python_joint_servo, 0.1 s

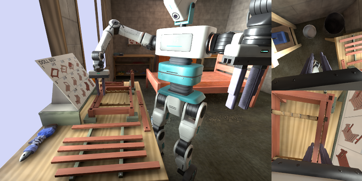R joints -57 136 25 96 -65 50 -20, 464 -351 84, -1 0 -100, 76 -65 -1, 26. L joints 102 71 -88 104 -82 102 -101, 420 382 256, 0 0 -100, 71 -71 0, 28. Torso joints 397. Base. Camera 869 407 425, -66 -66 -36, -71 70 1
right.servo_j([-1.001, 2.369, 0.437, 1.680, -1.138, 0.878, -0.354])
right.gripper.move(0.026)
left.servo_j([1.786, 1.244, -1.533, 1.817, -1.439, 1.785, -1.767])
left.gripper.move(0.028)
torso.move(0.397)
base.move(0.000, 0.000, 0.000)

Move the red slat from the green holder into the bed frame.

right.servo_j([-1.001, 2.369, 0.437, 1.680, -1.138, 0.878, -0.352])
right.gripper.move(0.038)
left.gripper.move(0.030)
